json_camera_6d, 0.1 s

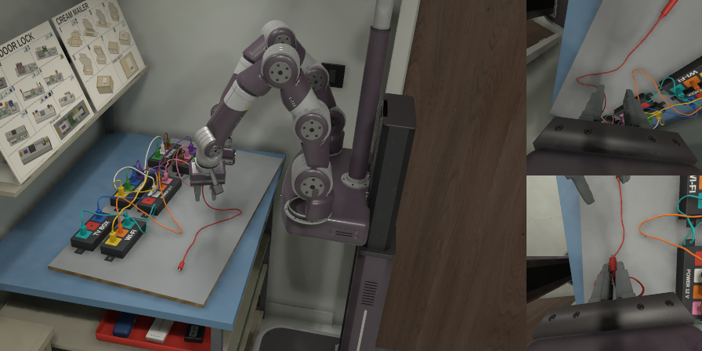R -146 33 1770, -12 98 15, -99 -13 7, 12. L -165 55 1651, -12 63 76, -98 5 -20, 36. Base. Camera 1074, 6 -86 -51
{"right": {"position": [-0.146, 0.033, 1.770], "rotation": [-0.087, 0.143, -0.986, -0.989, -0.130, 0.069], "gripper": 0.012}, "left": {"position": [-0.165, 0.055, 1.651], "rotation": [0.168, 0.771, -0.615, -0.978, 0.053, -0.201], "gripper": 0.036}, "base": [0.000, 0.000, 0.000]}

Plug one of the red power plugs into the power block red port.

{"right": {"position": [-0.148, 0.031, 1.772], "rotation": [0.009, 0.266, -0.964, -0.998, -0.065, -0.027], "gripper": 0.008}, "left": {"position": [-0.164, 0.059, 1.637], "rotation": [0.313, 0.744, -0.590, -0.935, 0.133, -0.329], "gripper": 0.036}, "base": [0.000, 0.000, 0.000]}
